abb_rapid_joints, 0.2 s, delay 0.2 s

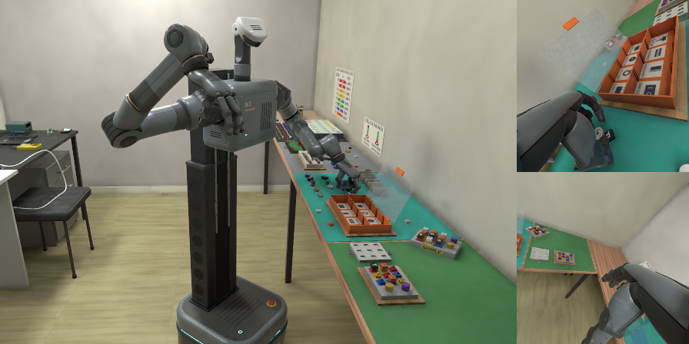R joints -30 76 76 128 98 -99 20, 352 -459 434, 0 0 -100, 100 0 0, 96, tips 17 -13 122, 29 106 123, 6 107 125, -18 107 121. L joints -29 62 -18 136 7 -53 57, 394 298 22, 2 0 -100, -100 -5 -2, 14, tips 17 -25 108, 26 -67 109, 6 -44 75, -13 -40 67. Torso joints 683. Base. Camera 981 -1148 644, -56 76 -34, 80 60 2
T_ROB_R: MoveAbsJ [-29.7,75.6,75.8,128.0,97.6,-98.7,20.1], vmax, fine, tool0;
T_ROB_R: g_MoveTo 96.0;
T_ROB_R: Set_thumb [16.8,-12.7,121.9];
T_ROB_R: Set_index [29.1,106.0,123.5];
T_ROB_R: Set_middle [5.6,107.0,124.6];
T_ROB_R: Set_ring [-18.0,106.8,121.1];
T_ROB_L: MoveAbsJ [-29.1,62.4,-18.2,135.8,7.2,-52.5,56.6], vmax, fine, tool0;
T_ROB_L: g_MoveTo 13.7;
T_ROB_L: Set_thumb [17.2,-25.3,107.6];
T_ROB_L: Set_index [25.8,-67.1,109.4];
T_ROB_L: Set_middle [5.6,-43.8,74.7];
T_ROB_L: Set_ring [-13.1,-40.2,66.7];
Set_torso [682.6];
Set_base [0.0,0.0,0.0];

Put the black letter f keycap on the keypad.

T_ROB_R: MoveAbsJ [-29.6,75.7,75.9,128.0,97.7,-98.8,20.2], vmax, fine, tool0;
T_ROB_L: MoveAbsJ [-25.4,58.8,-26.2,133.2,-5.8,-59.3,58.7], vmax, fine, tool0;
T_ROB_L: g_MoveTo 13.4;
T_ROB_L: Set_thumb [17.2,-25.5,107.6];
T_ROB_L: Set_index [25.5,-67.2,109.3];
T_ROB_L: Set_middle [5.6,-43.8,74.3];
T_ROB_L: Set_ring [-13.3,-40.1,66.0];
